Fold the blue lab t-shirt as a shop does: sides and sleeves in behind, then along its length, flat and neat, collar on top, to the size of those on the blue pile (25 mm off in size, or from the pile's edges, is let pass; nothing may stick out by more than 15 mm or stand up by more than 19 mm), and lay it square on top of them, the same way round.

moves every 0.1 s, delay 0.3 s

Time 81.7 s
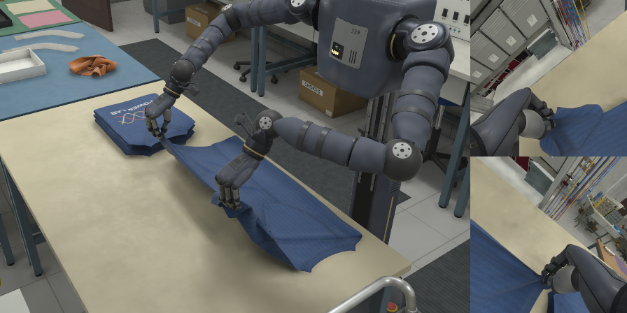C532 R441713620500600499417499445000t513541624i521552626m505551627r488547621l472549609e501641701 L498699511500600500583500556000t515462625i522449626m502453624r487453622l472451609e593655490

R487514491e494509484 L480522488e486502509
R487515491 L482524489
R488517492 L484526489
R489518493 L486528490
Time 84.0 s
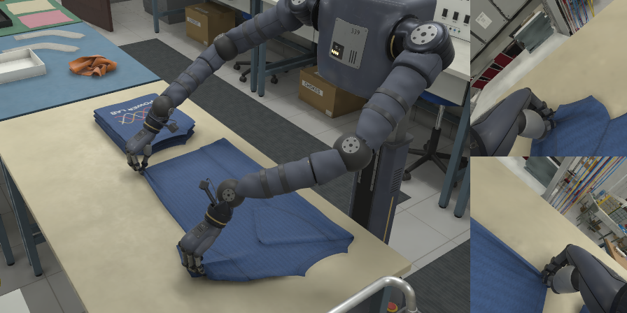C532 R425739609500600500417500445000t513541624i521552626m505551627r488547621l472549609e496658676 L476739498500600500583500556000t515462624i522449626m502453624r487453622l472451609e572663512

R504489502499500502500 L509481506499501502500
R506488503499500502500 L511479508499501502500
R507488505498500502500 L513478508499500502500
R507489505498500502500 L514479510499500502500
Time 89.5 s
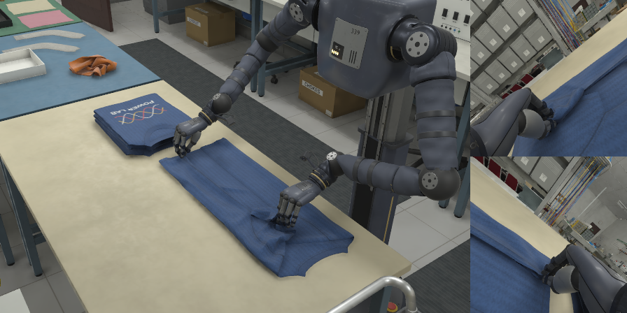C532 R458738631469593480423463449000t513541624i521552626m505551626r488547621l472549609e534665710 L536736538466591477577541550000t515461624i522449626m502453624r487453622l472451609e625679505

Rt507536480i498480490m500489493r500502501l500502500 Lt504465481i497522489m502505497r500497500l500497500
Rt504515492i499497497m500502497r499511501l499510501 Lt502485493i499505497m501495500r500492500l499490501
Rt502490499i500513500m500511498r500517501l499518501 Lt500508499i499488499m501483501r499482501l499481501
Rt503482501i500516500m501515500r499517501l500518500 Lt500515500i499484499m501481501r500480500l500481500
Rt502478501i500516499m501517500r501509499l501511499 Lt500519501i499482499m502482501l501488499
Rt500487501i500509499m501510500r500508499l501507499 Lt500512501i500489500m501490501r501492499l501494499
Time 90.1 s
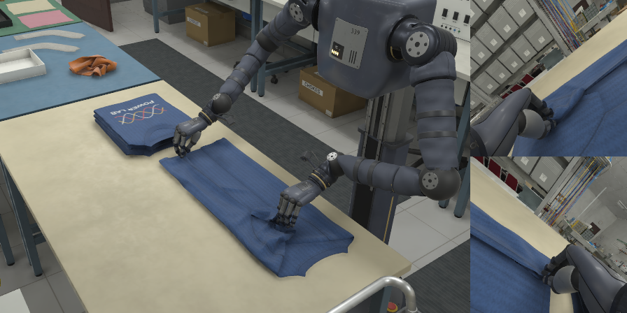C532 R458738631469593480423463449000t512542624i521553626m502552626r487550622l472552610e534665710 L536736538466591477576541550000t515461624i522447626m503451624r487451622l472448609e625679505

Rt500496500i500502500m501504500 Lt500504500i500497500m500497500
Rr500504500 Lr500499500
Rt500501500 Lt500499500
hold
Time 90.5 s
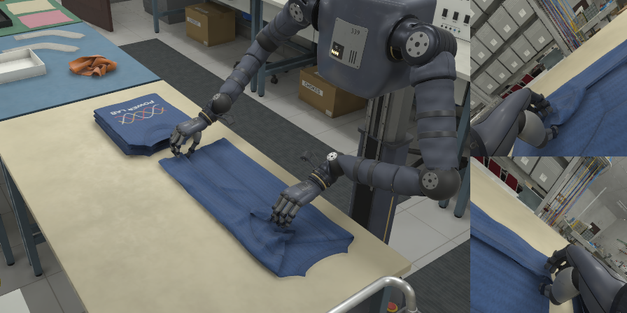C532 R458738631469593480423463449032t515524624i521570625m504569625r488566622l472569609e534665710 L536736538466591477576541550031t515476624i521429625m505430625r487431621l472430609e625679505

hold
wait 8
R502494502500500498500 L503494502501500498500
R505487503501500497500 L506487504502500496500
R505478502503498495500 L506478503504499495500
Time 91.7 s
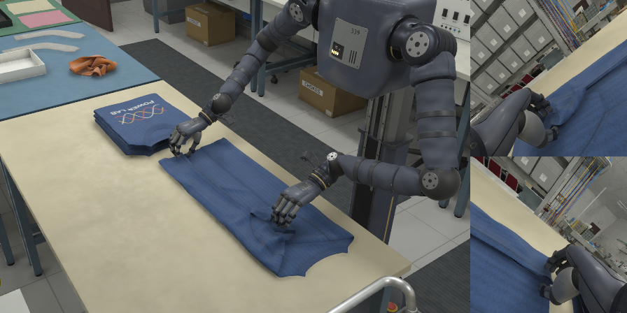C532 R458738631469593480423463449031t515524624i521569626m504570625r488570622l472571609e534665710 L536736538466591477576541550031t515476624i521430625m504430625r487430621l472429609e625679505

R504472499505497493500 L504471502505499493500e497490489
R503469494506496492500 L502469498505500492500e494488486
R505470489506494491500 L501470494506500491500e494487486
R506472485506493492500 L501472491506500492500e496487486
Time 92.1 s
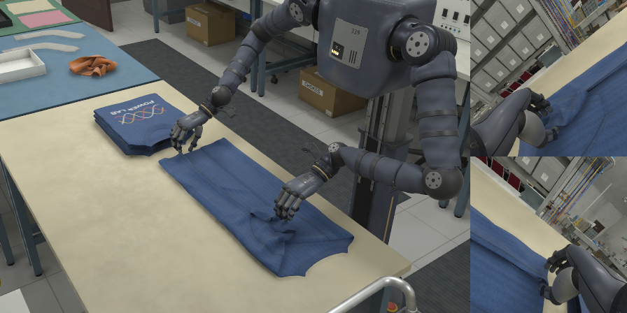C532 R460732632474595482422468446031t515524624i521569626m504570625r488570622l472571609e529657714 L539729540472594481578534552031t515476624i521430625m504430625r487430621l472429609e626678503

R507474483506494493500 L502474491505500493500e496487487
R507480485505496494500 L502480492503500494500
R505486488503497495500 L501486494502500496500
R503493493 L500493497501500498500
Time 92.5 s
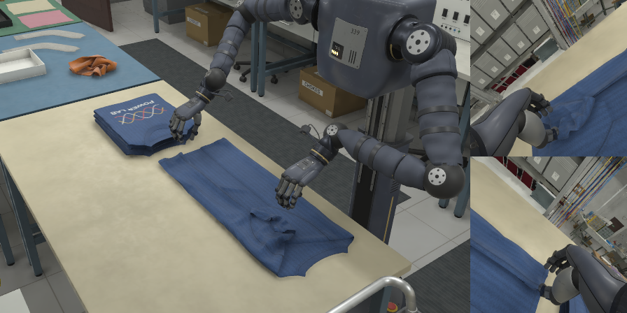C532 R463719627487599489424483438031t515524624i521569626m504570625r488570622l472571609e515639714 L540717538483598489582520554031t515476624i521430625m504430625r487430621l472429609e624672497

R501498498500499499500
R500500500
hold
L500500500
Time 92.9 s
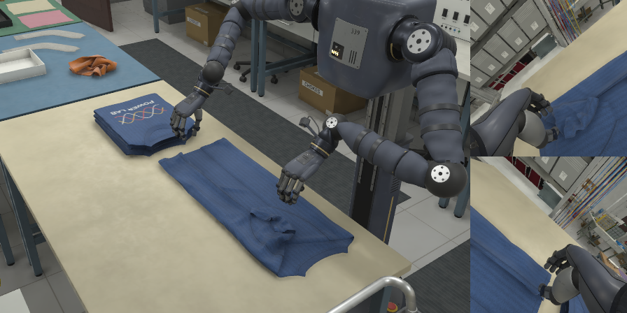C532 R465714623493599493425490434031t515524624i521569626m504570625r488570622l472571609e511636713 L541712536489599492583514555031t515476624i521430625m504430625r487430621l472429609e623669494

hold
Lt504498501i500496501m500500501
Lt527486498i501481501m500488503r500495501l500499500
Lt547466486i503452492m500457502r499477502l497490500
Lt547448469i505440479m500438492r496447493l493474495
Lt522440457i504451475m500437479r495436478l490460485
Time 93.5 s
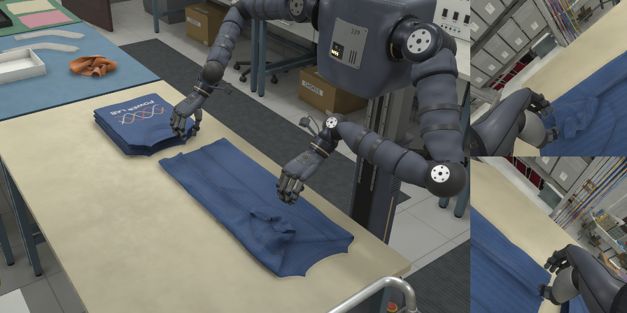C532 R465714623493599493426490434031t515524624i521569626m504570625r488570622l472571609e511636713 L540712536489599492582514555031t516476624i521430625m504430625r487430621l472429609e623669494

Lt496450461r497454479l492463481
Lt487470476i501490491r499479485l495477484
Lt491488491i501494493m501490491r500491492l498490491
Lt495496498m501493493r499495494l499495494
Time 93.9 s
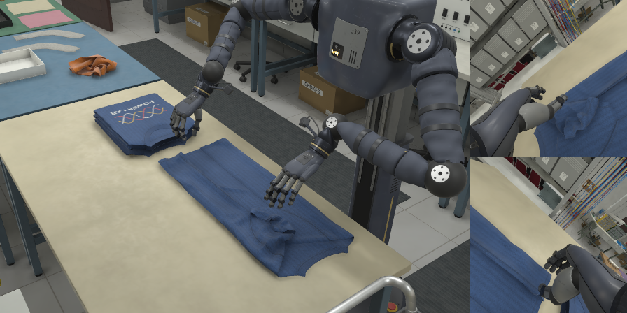C532 R465714623493599493426490434031t515524624i521569626m504570625r488570622l472571609e511636713 L540712536489599492582514555042t570427598i525370609m504370620r484381617l465404605e623669494

L499500501501500498500t497498499l499496495
L497500504503500496500t497499501
L494501508506500493500t499499500r500499499
L492502510508500489500
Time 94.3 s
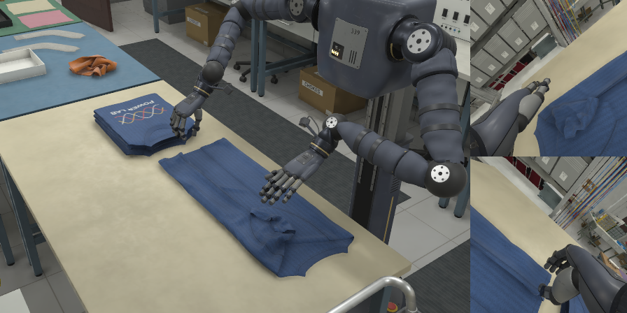C532 R465714623493599493426490434031t515524624i521569626m504570625r488570622l472571609e511636713 L540712536489599492582514555030t558398575i527358598m504348604r483357599l461380588e623669494

L492504511508500487500
L493506511509500487500t499500500
L494507510509500487500t501500500
L495508509509500487500t499500500e482500504
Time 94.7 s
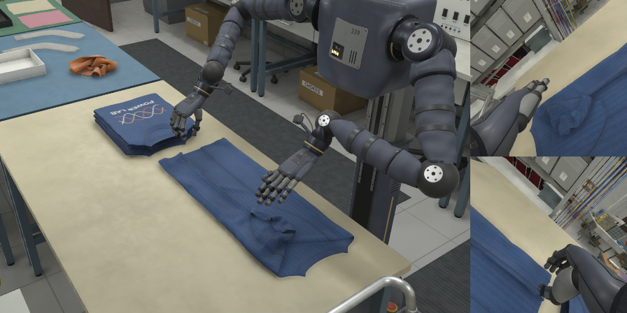C532 R465714623493599493426490434031t515524624i521569626m504570625r488570622l472571609e511636713 L539712539499600500583501555030t556396574i527357597m505347602r482355597l460377585e617670495

L496510507509500487500t500500501
L497512505509500487500t499500500
L499517505509500488500
L500523504508500489500
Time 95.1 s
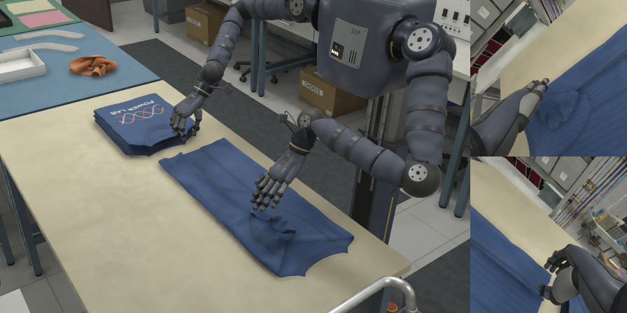C532 R465714623493599493426490434031t515524624i521569626m504570625r488570622l472571609e511636713 L537716544519597513581477554029t556396574i527357597m505347602r482355597l460377585e609671498

L500525503506500492500
L501522501504500495500
L501514501502500497500
R500499500 L501506500
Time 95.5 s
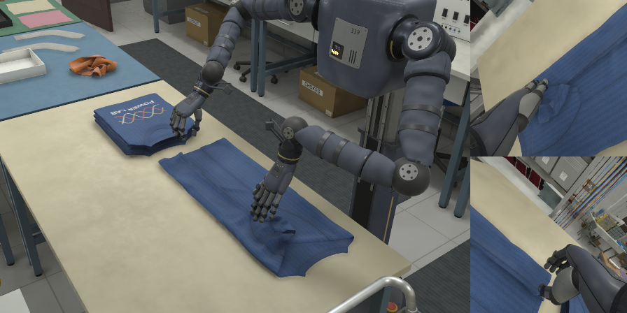C532 R464715623493599493426490434031t515524624i521569626m504570625r488570622l472571609e511636713 L537723547537590525575456549029t555396574i527357597m505347602r482355597l460377585e605673501

hold
hold
hold
L503500502
